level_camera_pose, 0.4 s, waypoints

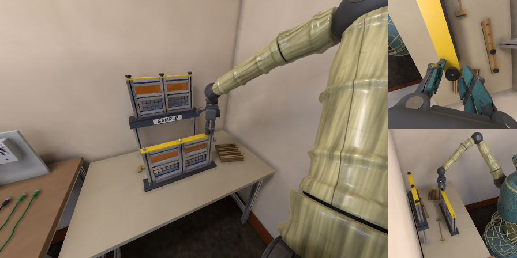R 96 395 669, -1 100 2, 18 -2 98, 40. Base. Head -31 30. Camera 678, 0 50 87, 100 0 0
R524599417499600502518498598040 B500500500 E500500

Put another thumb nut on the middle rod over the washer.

R526591424499600502505498600045
